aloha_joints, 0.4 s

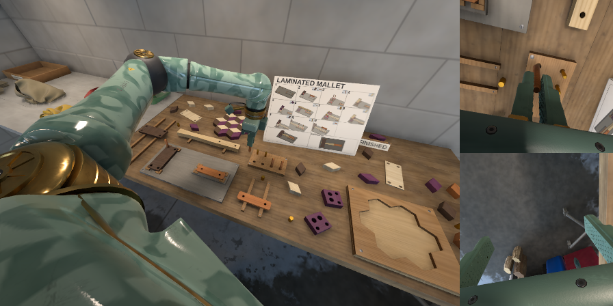R joints 109 85 -112 118 -123 98 -107, 368 -416 144, 0 0 -100, 93 36 0, 110. L joints 101 49 -108 90 120 -91 -4, 519 304 133, 0 1 -100, 94 33 1, 9. Torso joints 356. Base. Camera 120 53 554, 52 46 -72, 67 -75 0
[1.771, 0.854, -1.886, 1.563, 2.098, -1.587, -0.066, 0.08, 1.901, 1.475, -1.954, 2.064, -2.144, 1.706, -1.867, 1.00, 0.356, 0.000, 0.000, 0.000]

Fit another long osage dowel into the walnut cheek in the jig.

[1.770, 1.171, -1.875, 1.706, 2.054, -1.621, -0.216, 0.00, 1.901, 1.476, -1.954, 2.065, -2.145, 1.707, -1.866, 1.00, 0.356, 0.000, 0.000, 0.000]
